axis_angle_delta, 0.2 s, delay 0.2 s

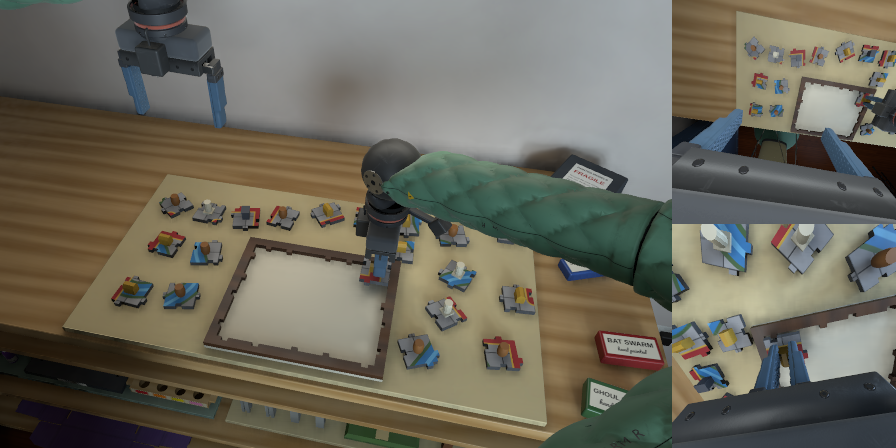R 665 -242 56, 0 0 -100, -100 -8 0, 13. L 638 63 321, 0 0 -100, 0 -100 0, 110. Camera 77 -316 733, 69 18 -70, 27 -96 2

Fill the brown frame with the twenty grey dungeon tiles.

right position: 0.2 0.2 -0.5; rotation: -0.84 -0.29 0.46 0.3; gripper: 0.0
left position: 0.0 0.0 0.0; rotation: -0.76 -0.65 -0.11 0.1
